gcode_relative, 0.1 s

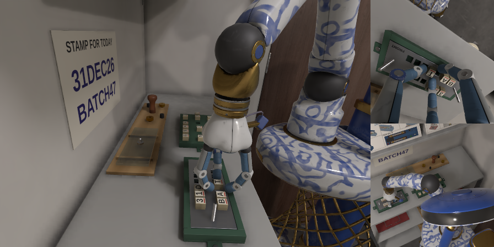R 408 280 37, 0 0 -100, -1 100 0, 26, tips 0 -21 147, 18 11 147, -18 11 147. Base. Camera 492 611 307, -3 -91 -40, -100 0 5

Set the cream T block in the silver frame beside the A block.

G91 G1 X0.0 Y0.0 Z0.0 A0.0 B0.0 C0.0 S23.4
M100 (thumb) 0.0 2.4 -0.1
M100 (index) -1.8 -2.0 0.0
M100 (middle) 1.7 -0.8 0.1
